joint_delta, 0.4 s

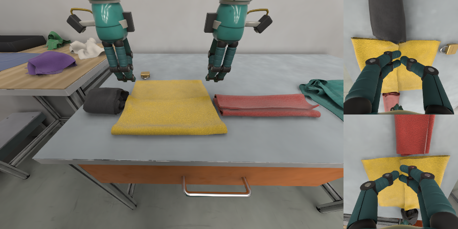R joints 86 48 -75 95 81 -81 -115, 501 -116 248, 9 1 -100, -100 0 -9, 0, tips 0 -12 142, 12 6 147, -12 2 146. L joints 92 50 -82 96 -94 76 67, 500 120 249, 9 -1 -100, 100 1 9, 0, tips 0 8 142, 12 -7 146, -12 -6 147. Torso joints 473. Base. Head 0 43. Camera 190 0 386, 73 0 -68, 0 -100 0

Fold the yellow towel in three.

R483514630562440402522508t500493502i500499500m500506502 L478527636563435599527500t500499498i500505497m500506497 T473 B500500500 E500500
